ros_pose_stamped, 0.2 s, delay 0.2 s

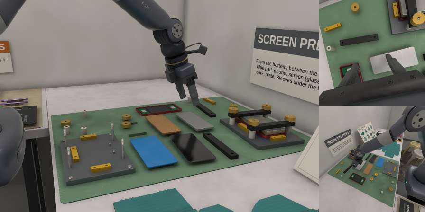R 659 133 64, 35 1 -94, 2 -100 0, 74. Base. Camera 236 -635 320, 37 88 -31, 92 -38 1
pose: {position: {x: 0.6594, y: 0.1328, z: 0.0640}, orientation: {x: -0.984, y: -0.012, z: -0.177, w: 0.002}}
gripper: {position: 0.0744}
base: {forward: 0.0000, left: 0.0000, turn_left: 0.000}

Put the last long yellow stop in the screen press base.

pose: {position: {x: 0.7562, y: 0.2032, z: 0.0548}, orientation: {x: -0.973, y: -0.015, z: -0.229, w: 0.006}}
base: {forward: -0.0001, left: -0.0002, turn_left: 0.000}
